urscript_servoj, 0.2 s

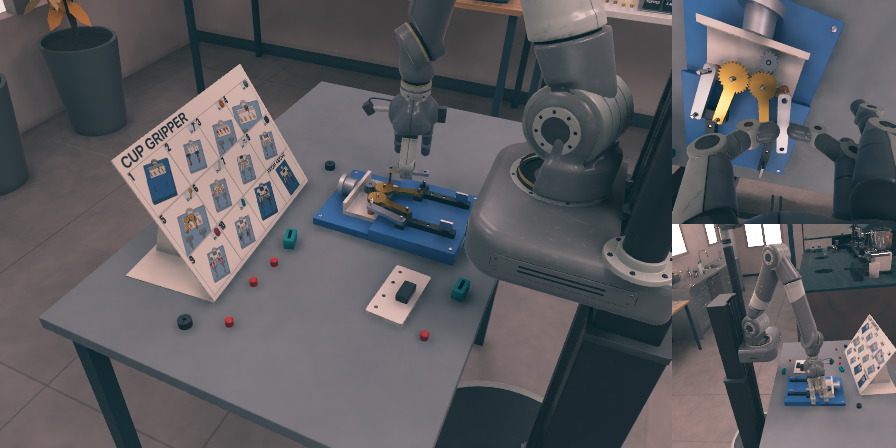R joints 20 22 -15 137 8 25 24, 359 -199 83, 0 0 -100, 23 -97 0, 8, tips 0 -18 158, 30 95 176, 0 14 161, -30 96 176. Torso joints 830. Base. Camera 62 821 750, 33 -72 -61, -91 -42 0
servoj([0.3490, 0.3856, -0.2541, 2.3942, 0.1412, 0.4416, 0.4105])
rq_move(241)
set_thumb([0.000, -0.018, 0.158])
set_index([0.030, 0.095, 0.176])
set_middle([0.000, 0.014, 0.161])
set_ring([-0.030, 0.096, 0.176])
set_torso([0.830])
set_base([0.000, 0.000, 0.0000])

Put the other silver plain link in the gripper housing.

servoj([0.3540, 0.3944, -0.2486, 2.3936, 0.1488, 0.4325, 0.4079])
rq_move(255)
set_thumb([0.000, -0.010, 0.154])
set_middle([0.000, 0.002, 0.154])
set_ring([-0.030, 0.095, 0.176])
